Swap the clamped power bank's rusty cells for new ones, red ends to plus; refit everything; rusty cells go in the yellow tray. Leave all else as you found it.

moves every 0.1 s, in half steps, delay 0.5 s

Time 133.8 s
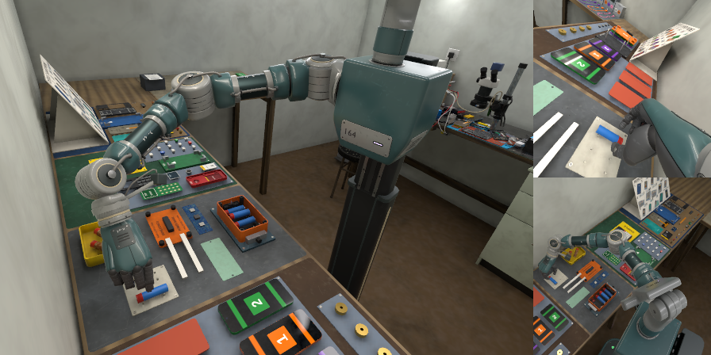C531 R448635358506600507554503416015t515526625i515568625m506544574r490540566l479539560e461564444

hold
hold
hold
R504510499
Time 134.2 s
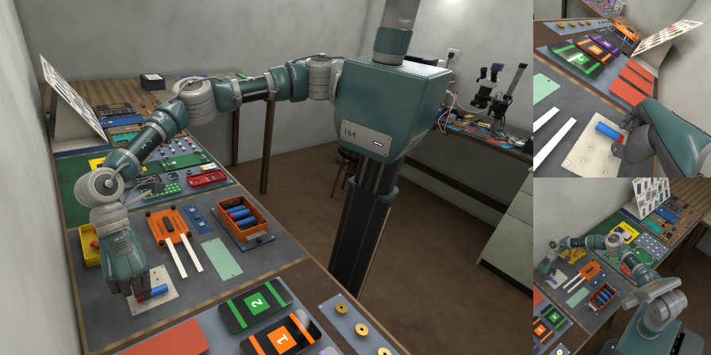C531 R448637357506600507555503416015t515526625i515568625m507544574r490540566l479539560e462565443

R507520497t500503500i500498500
R509526498t500506500i500496500
R507520497i500495500
R504510499t500505500i500495500
R502502500t500505500i500495500
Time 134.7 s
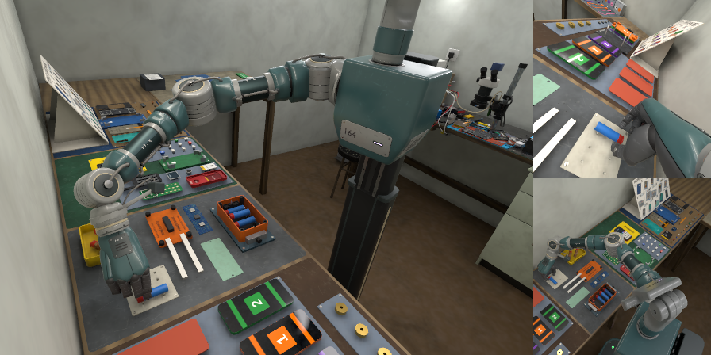C531 R448637357506600507555503416015t515526625i515568625m507544574r490540566l479539560e462566443

Rt500500499i501495500
Rt500502499i500498499
Rt501507498i501494498m500500499r500500499l500500499
Rt501512497i501491497m500500497r500500497l500500497
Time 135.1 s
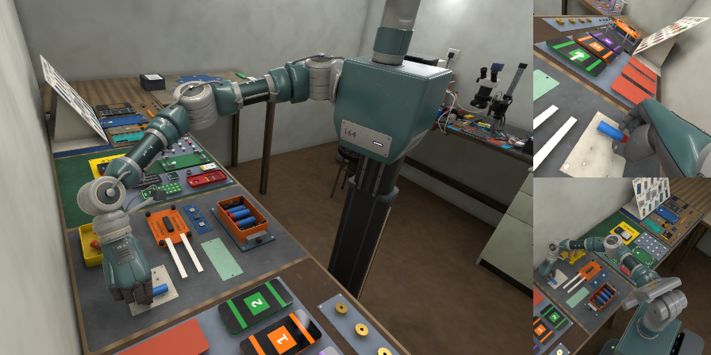C531 R448642357506600507555503416008t515530625i515564625m506544574r490540566l479539560e463568442

Rt501514497i502490497l501500497
Rt501512497i502489497m500500497r500500497
Rm500500497r500500497l501501497
Rm500500497r500500497
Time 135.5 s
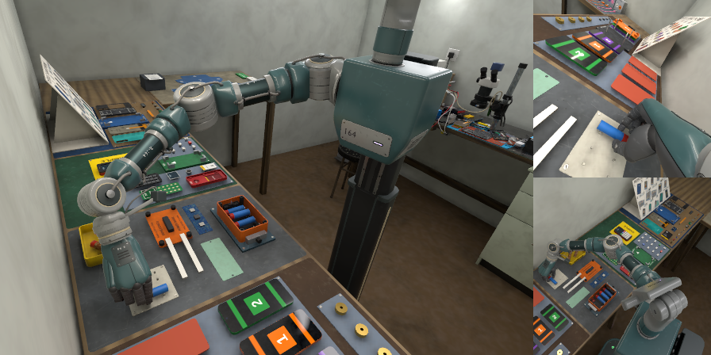C531 R448642357506600507555503416007t515531624i515561625m506544574r490540566l479539560e463568442

R504498501m500500497r500500497l500500498
R504488501m500500497r500500497l500500498
R504474501
R505450503m500500497r500501498l500501498
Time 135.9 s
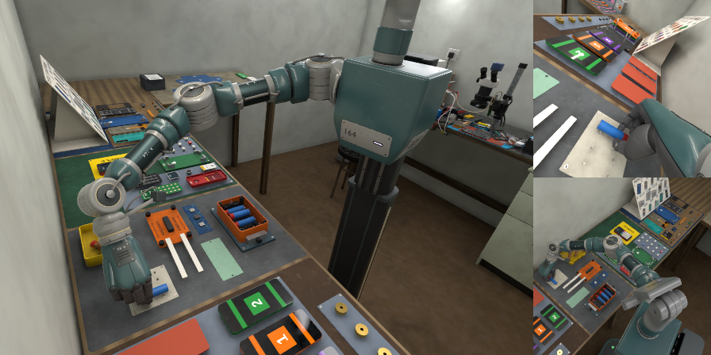C531 R448642357506600507555503416005t515533625i516561625m507544571r490540563l479539557e463568442

R512436509
R528444529498500500500m500500497
R548464552494500499500m500501498r499501499l500501499
R565482576490500498500
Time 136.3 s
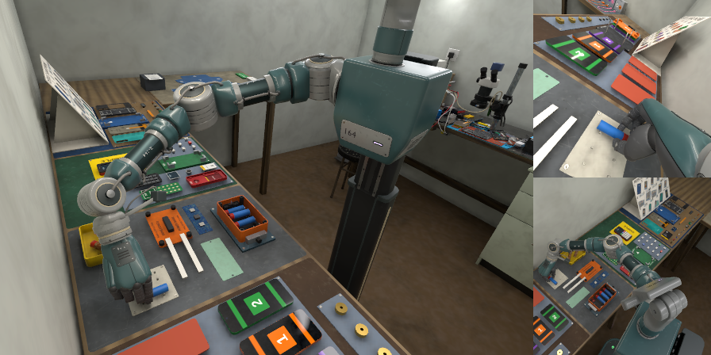C531 R448641357506600507555503416005t515533625i516561626m507544567r490540559l479540553e463567443

R575488587490500498500
R580492592490498498500r500502499l500501499
R582492588488498497500e509488607
R582494590488498497500
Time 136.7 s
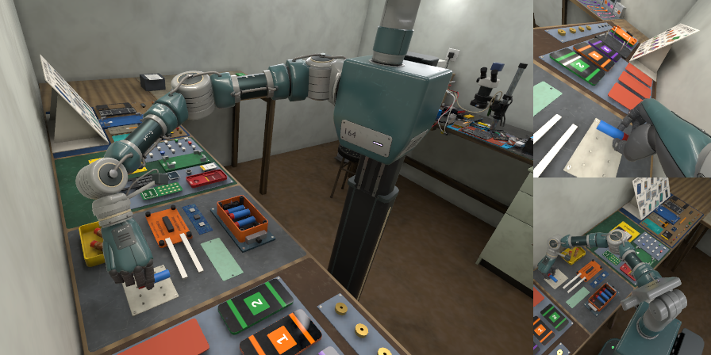C531 R452630360505600506555502416005t515533625i516561626m507544564r491541557l479540552e459561453

R582494590490500498500
R582494590490500498500
R580494590490500498500
R577492585490498498500
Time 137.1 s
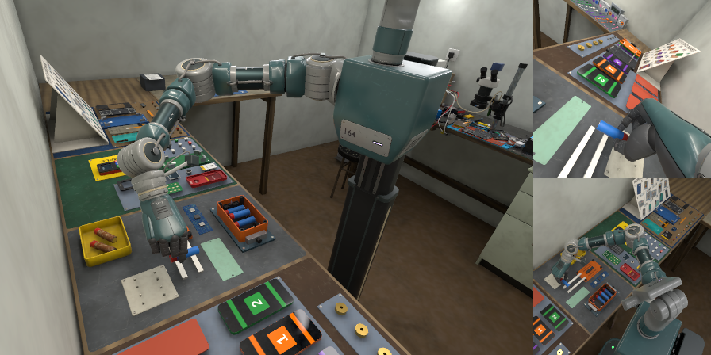C531 R466628378506600499555496417005t515533625i516561626m507545563r490542556l478542551e459558477

R572494580490498498500
R554506560492500498500
R537518537
R517530516
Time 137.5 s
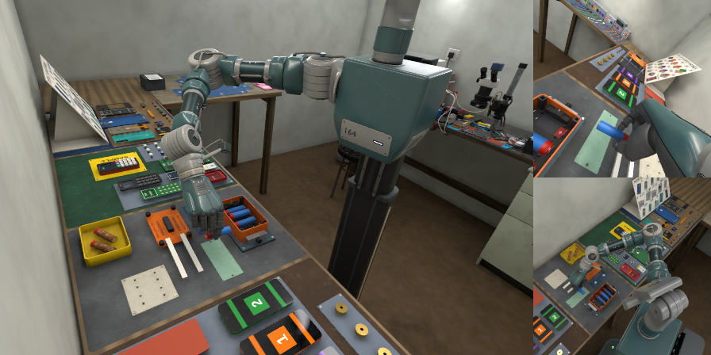C531 R484627399507599490555488417005t515533625i516561626m507545563r490543556l478542551e465556499

R507530504
R504522501
hold
hold
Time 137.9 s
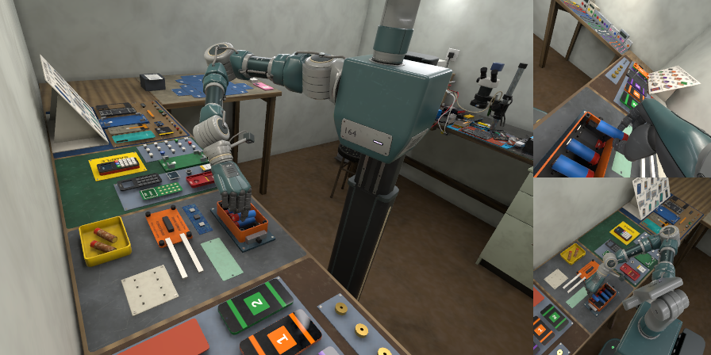C531 R495627411507598484555483418005t515533625i516561626m507545563r490543556l478542551e472555512

hold
R502498498
hold
hold
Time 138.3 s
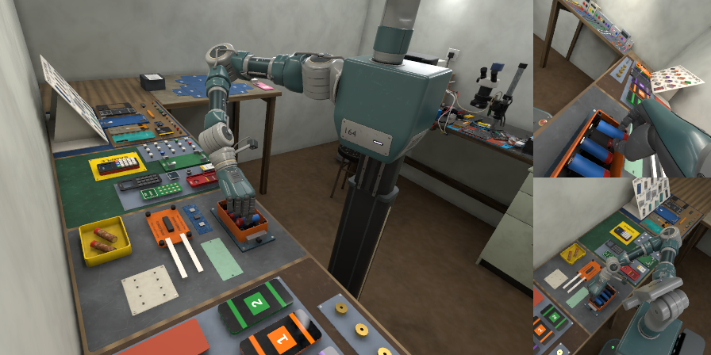C531 R496633412508599485555483418005t515533625i516561626m507545563r490543556l478542551e472556512

hold
R504502499496500499500
R504504501491500496500
R504510501485500494500
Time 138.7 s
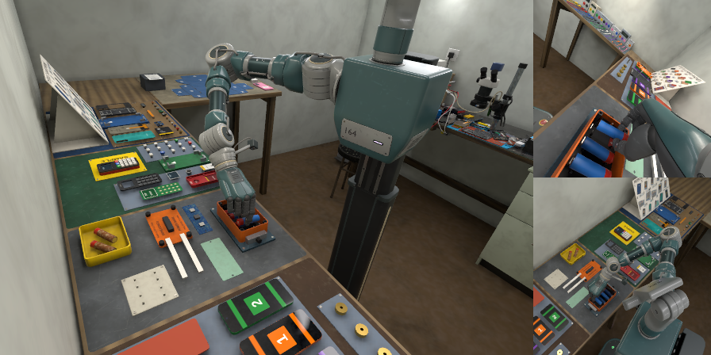C531 R496633412508599485555483418005t515533625i516561626m507545563r490543556l478542551e472556511

R503512503479500491500
R503516503473500492500t502511496i501489496
R499516504469498491500
R501514506473496492500
R503510505477496493500
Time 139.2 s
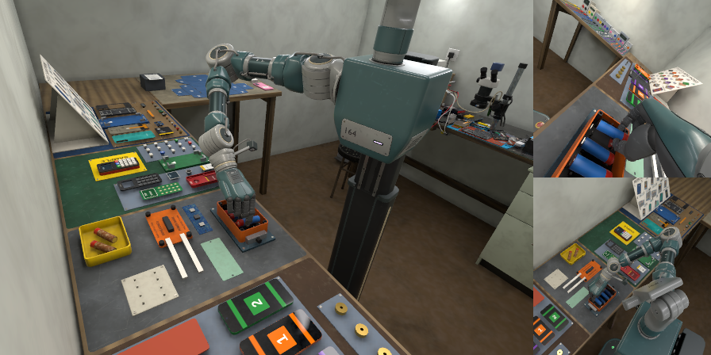C531 R496634412510597479555477420005t515533625i516561626m507545563r490543556l478542551e473556513

R505506503483496494500
R505502503489498495500
hold
R504500501498500500500
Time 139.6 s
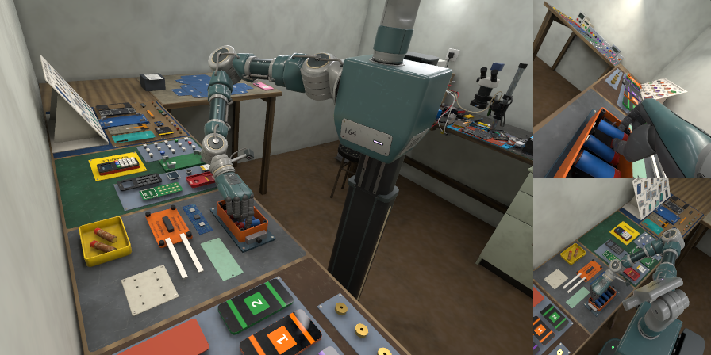C531 R496637413517591462554459426006t516532624i515561625m507545563r490543556l478542551e474558515

hold
hold
R502500500t501508498i501491497
Rt500503499i500497499
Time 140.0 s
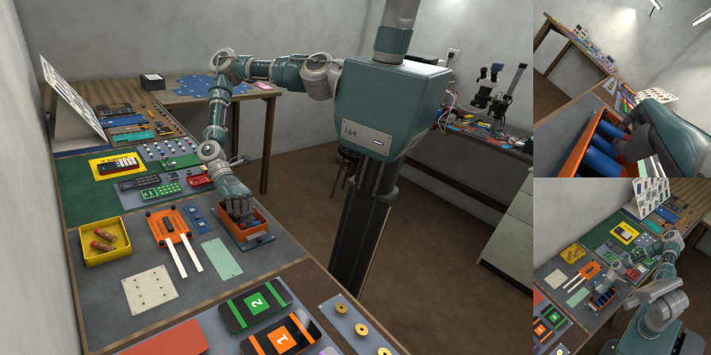C531 R497637413521586454553451431005t515533624i515561625m507545563r490543556l478542551e475560515

Rt500499500i500501500
Rt500498500
Rt500497500i500501500
hold
hold
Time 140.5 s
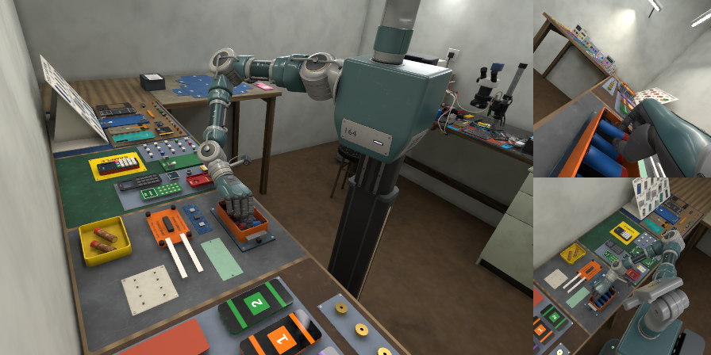C531 R497637413521586454553451431005t515533624i515562625m507545563r490543556l478542551e475560515

R502498502t500496501
R502494502i500499499
R499486506t500495501
R498478508i500496500m499498512r500497510l501497509
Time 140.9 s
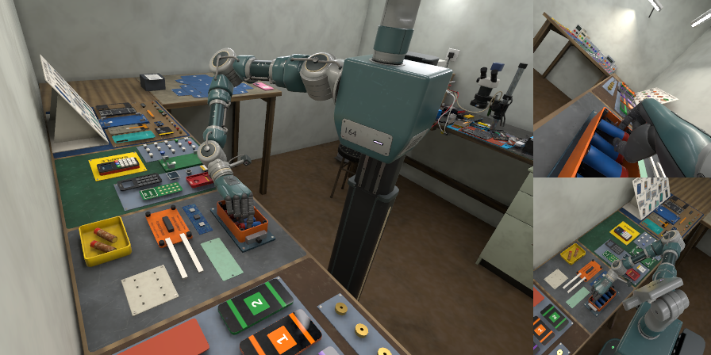C531 R497638413521586454553451431007t515533623i515565626m507545563r490543556l478542551e475560515

R499472506502496502500t501510497i502489497m499498510r500498509l501497508
R504468499507488504500t503527490i505475490m500500505r500499504l501499504
R510472492516472510500t505537483i507468482m500500497r500500497l500501498
R515480487523456516500t499491503i496509503m500500502r500500502l500500502
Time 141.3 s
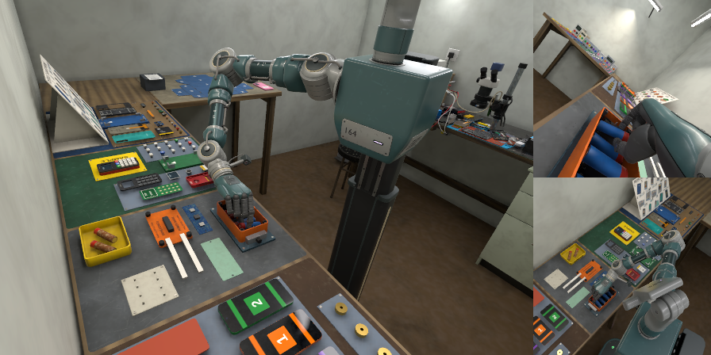C531 R497637413521586454553451431008t515532624i515564625m507545563r490543556l478542551e475559516

R518484484530446523500t501502500i496497499m500500502r500500502l500500501
R520486484532440530500t501489504i498509504m500501504r500500502l500500502e451504417
R520486486531436534500i498508503r500500502l500500501e450502405
R520488486525434534500m500500501e455500401
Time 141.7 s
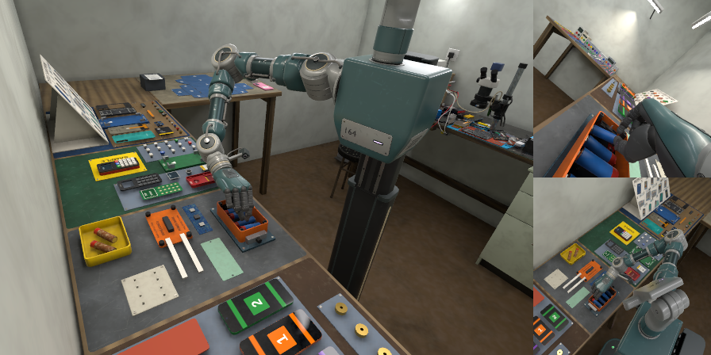C531 R496631414522588458558454433000t516543620i522551621m506544571r490541563l479540557e475557516

R520494486516432528500r500500501e463504399
R520498486510430521500e470500397
R518504486504426511500
R516508485501426504500
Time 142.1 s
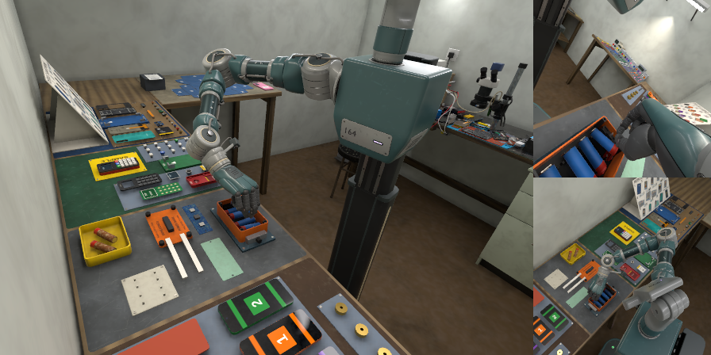C531 R500629412516598485587479455000t515537623i517557624m506544574r490540565l479540558e466559500

R514510485500430502500
R511508486500436500500
R510506490500452500500
R508504494500470500500
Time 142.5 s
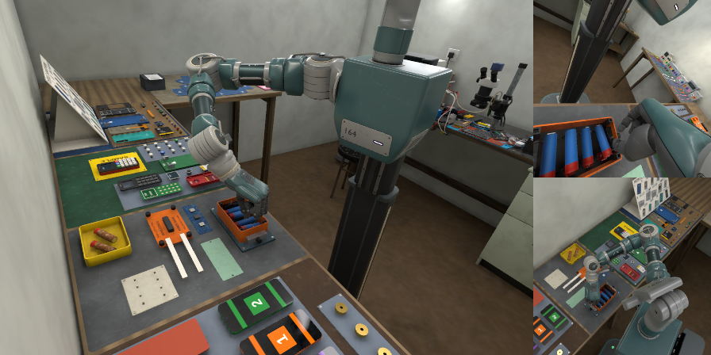C531 R502628410501600500600499500005t515532625i515561626m506544574r490540566l478539559e459559479

R504502499500486500500
hold
hold
hold
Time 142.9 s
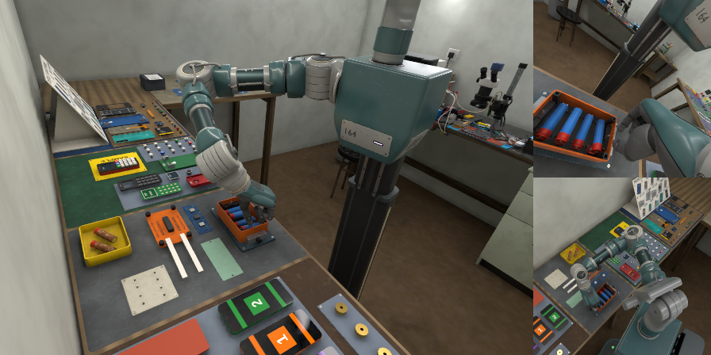C531 R504629407500600500588500547005t515532625i515561626m506544574r490540566l478539559e459561464

hold
hold
hold
R498502508
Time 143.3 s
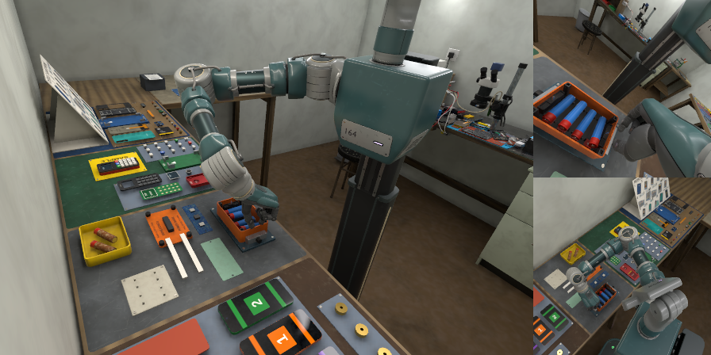C531 R505630406500600500584500555005t515532625i515561626m506544574r490540566l478539559e459562462

R492504517t500499500i500501500
R489506522500502502500
R489508520499502504500
R496514507497500505500
R501518496496498507500
R503522495497500505500
R502520498
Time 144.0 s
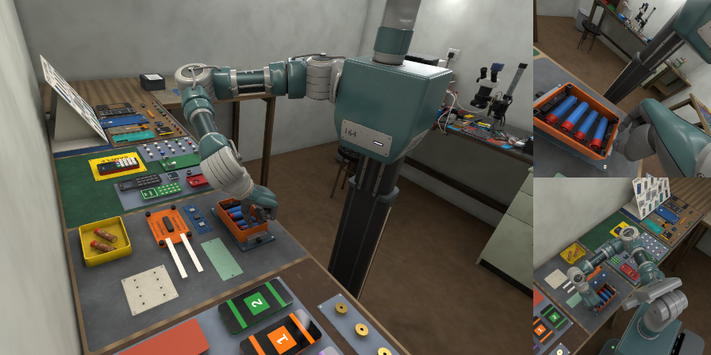C531 R503631408500600500584500555006t515532625i516561626m506544574r490540566l478539559e459562465

R502512502
R499504504
R499502506
R499500506t501500500
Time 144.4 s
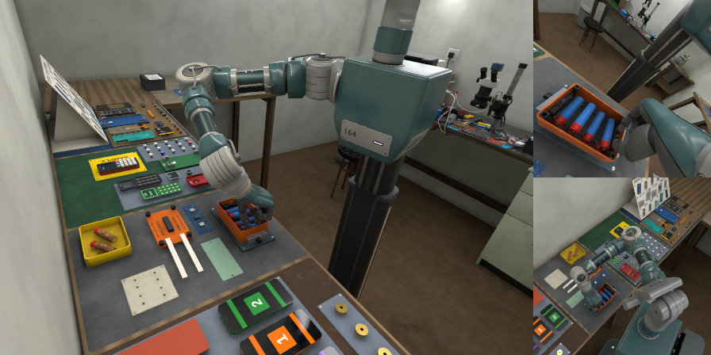C531 R502634409496600498584505554006t515531625i516562626m506544574r490540566l478539559e459563466

R499490504i500501500
R499482504i499502500
R492484506i499501500
R485494511
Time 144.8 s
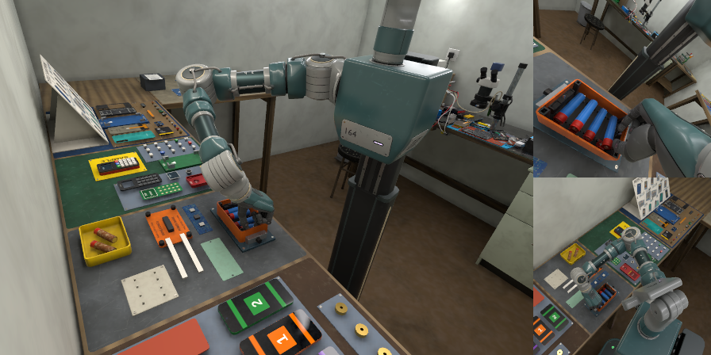C531 R502636410496600497584505554006t514531624i516561625m506544574r490540566l478539559e459563467

R488504509
R495512505
R502512502
R503514503
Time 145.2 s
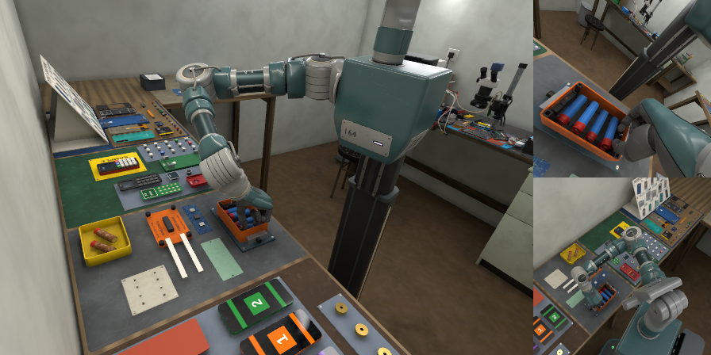C531 R501634411496600497584505554007t515531625i515562625m506544574r490540566l478539559e459562468

R506516501t499497501
R506512501
R508510502
R506512501t499499500
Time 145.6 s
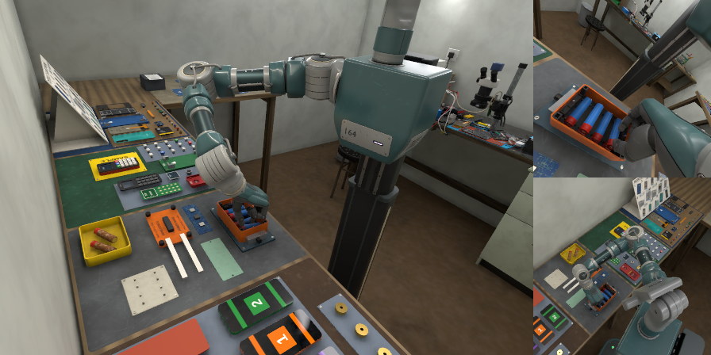C531 R498634412496600497584505554005t516534624i515562625m506544574r490540566l478539559e459562470

R506514501i500501500
R506516501
Rt499501499i499504501
Ri499505502
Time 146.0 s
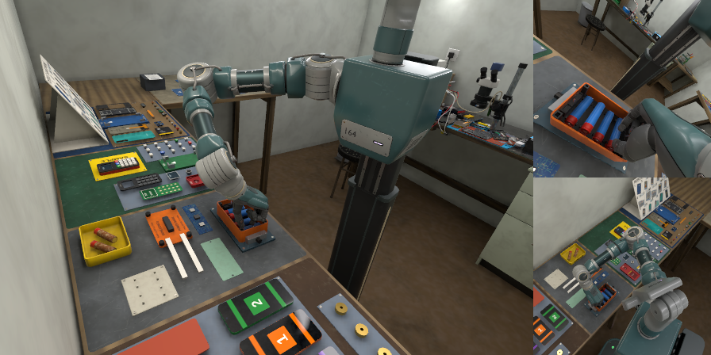C531 R499636412496600497584505554007t515531625i515562625m506544574r490540566l478539559e459563470

R502514500t499502499i499506502
Rt500505499i499502501
Rt501510498i500497499m500500498r500500497l501500498
Rt502514496i501492497m500500497
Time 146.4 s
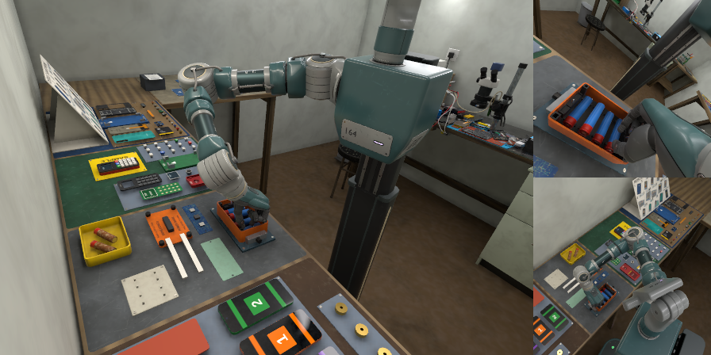C531 R499637413496600497584505554007t515529625i516559624m506544574r490540566l478539559e459563470

R498510500t501510497i501493498m500500497r500500497l501500497
R498498498t501504499i500497500m500500497r500500497e498490500
R500484500t501503500m500500497r500500497l500500498
R498478500i500498500m500500497r500500497l500500498
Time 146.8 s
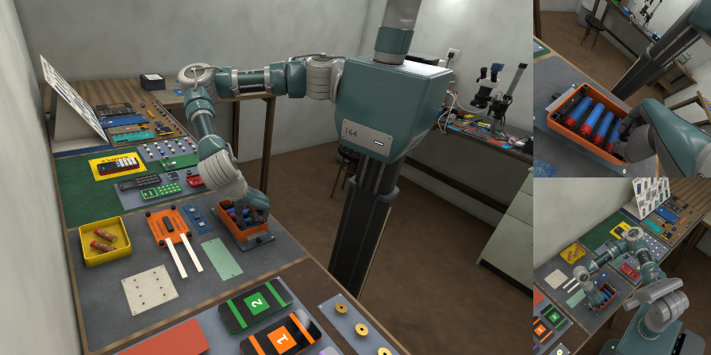C531 R500637413496600498584504554001t515535623i516557624m506544574r490540565l479539559e459563470

R497478505t500492503i499508503m500501503r500501504l500500504
R487484528503500497500i499508502
R478488550506502491500
R475492558507502489500m500500502r500500502l500500501
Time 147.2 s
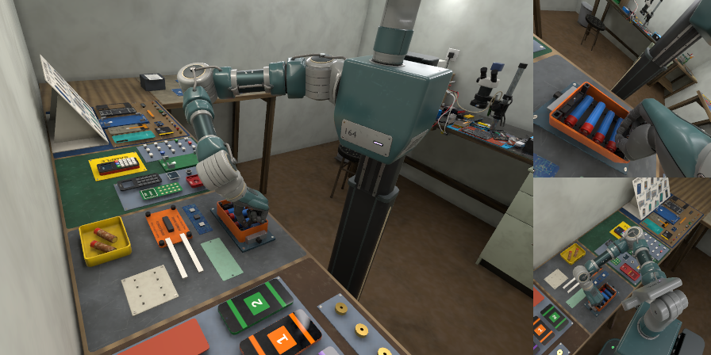C531 R498636412496600497584505554000t515541622i517553623m506544569r490540561l479540555e459562469

R486494536
R497498512
Rm500499501
R502500498
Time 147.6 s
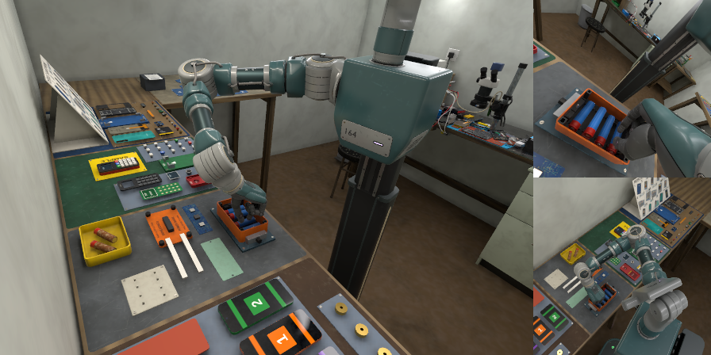C531 R496633418499600499584502554004t515534625i516560625m506545572r490541565l479539559e459560476

R501498506
R497498512500502498500
R497498514503502497500
R495500511
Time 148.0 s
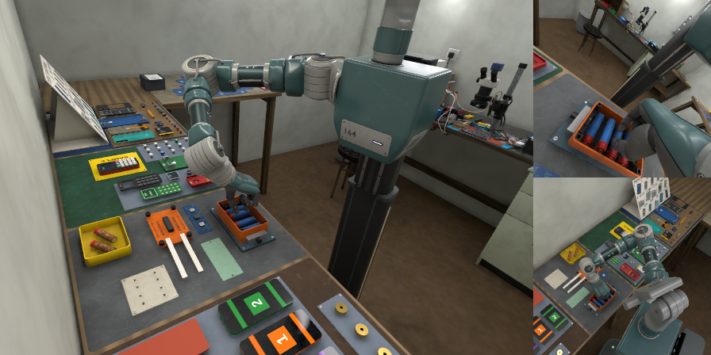C531 R494632422502600501585498553005t515533625i516561625m506544574r490541566l479539559e460560480

R498510508502500498500
R499522506
R501524504500502500500
R502520500500504500500
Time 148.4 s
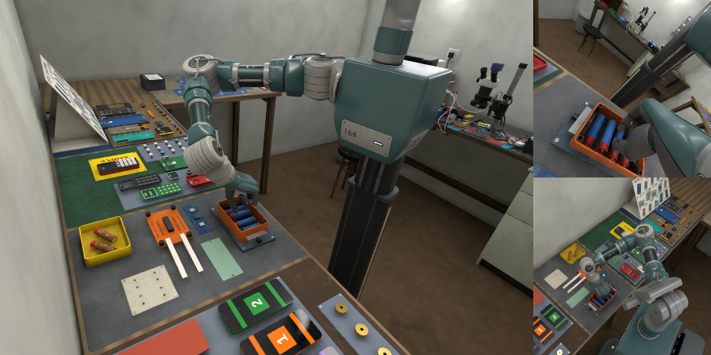C531 R493632424503600501585497552004t515533625i516561625m506544574r490541566l479539559e460559482

R504520501
R504522501
R504520501i499501501
Rt499499500
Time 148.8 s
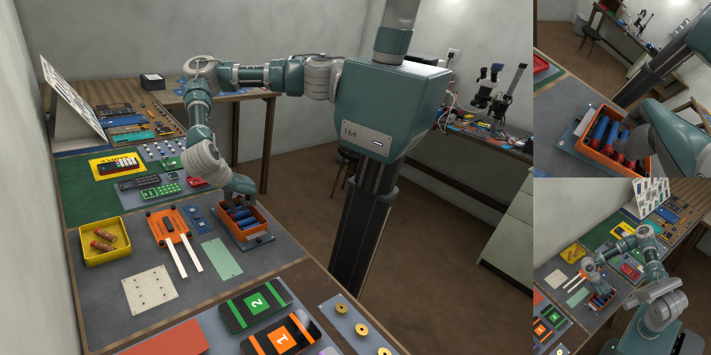C531 R492635426504600502586496552005t515532625i516561625m506544574r490541566l479539559e460560482

Ri499501500
Rt498496501
Rt498495501i499502500
hold
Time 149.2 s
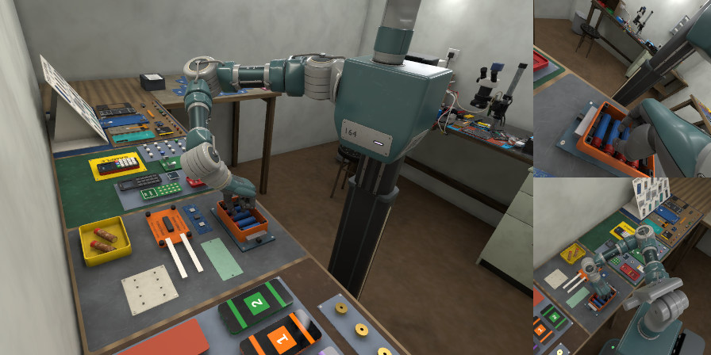C531 R492637425503600502586496551003t516534624i516561625m506544574r490541566l479539559e460561482

Rt498494501
R505506503t498494502
R503496503t497493502
R504486501t499498501i500498500
R502478498t500498501i500499500
R504480499t501501500
Rt501501500i500501500
hold
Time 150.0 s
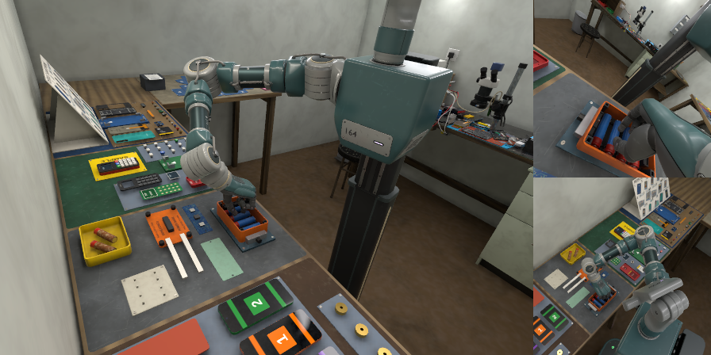C531 R492637426504600502586496551005t515533624i515562625m506544574r490541566l479539559e460561483

hold
R505490497
R509482490500500502500
R524482468499498504500
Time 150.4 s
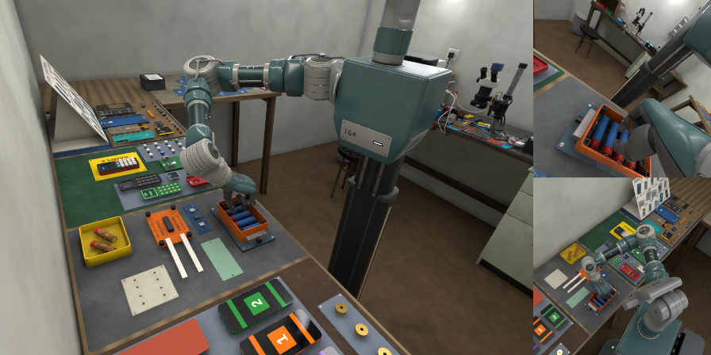C531 R492633426504600502586496551006t515531625i515561625m506543574r490541566l479539559e460560483

R537490445499496504500
R550496425497494503500
R555498420497494503500e494506410
R545498436497496503500
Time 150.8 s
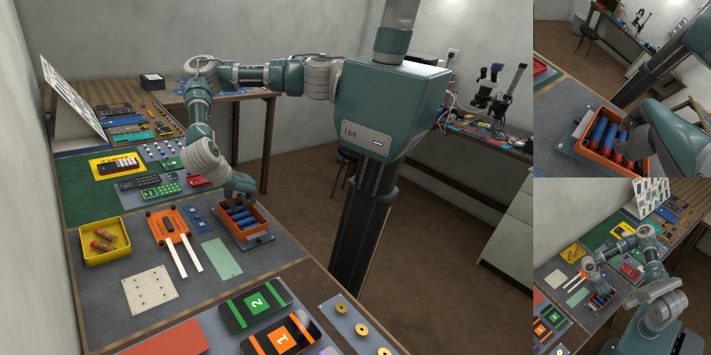C531 R493631424503600502586496551006t515532625i516561625m506543574r490541566l479539559e460560483

R530496460
R514498483498500502500
hold
R504500501
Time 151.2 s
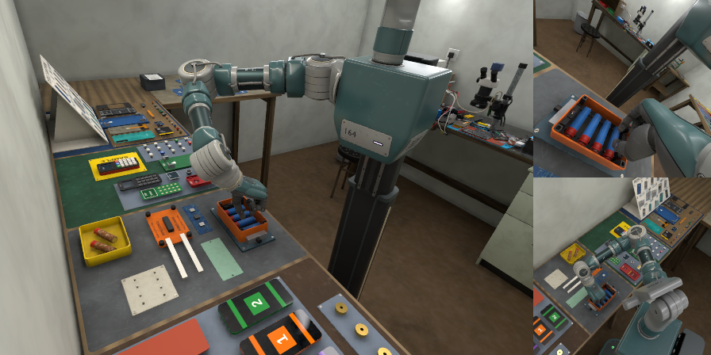C531 R501630411501600501584499554006t515532625i516561625m506543574r490541566l479539559e459561467

hold
hold
hold
hold
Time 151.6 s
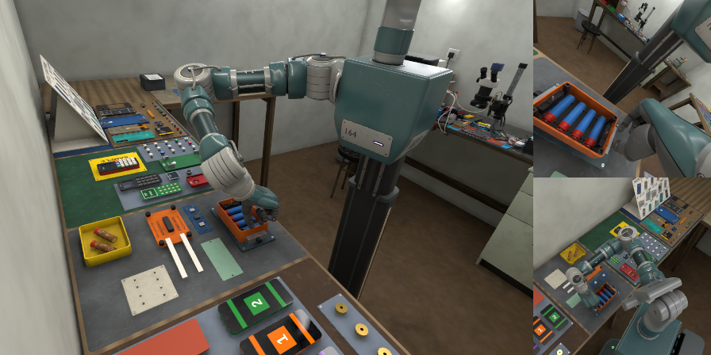C531 R505630406500600500584500555006t515532625i516561625m506543574r490541566l479539559e459561461

R489500495502500500500t500498500i499503500
R472500489
R446500477504500499500
R423502468504502499500i500501500
R406504462504502499500
R400504461506502499500
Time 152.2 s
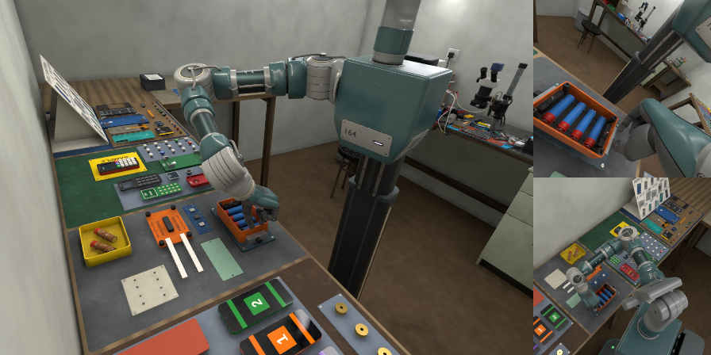C531 R505630406500600500584500555006t515532625i516561625m506543574r490541566l479539559e459561461

R398502460506502499500
R402506461506502499500
R421516470
R445528479504500501500
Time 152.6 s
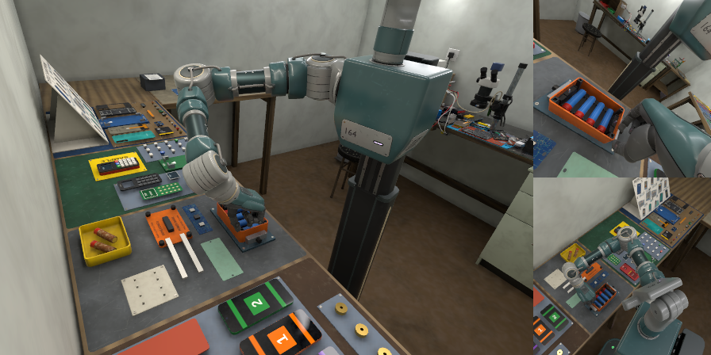C531 R489631400501600503584497554009t515530625i515564625m506544574r490541566l479539559e459561458

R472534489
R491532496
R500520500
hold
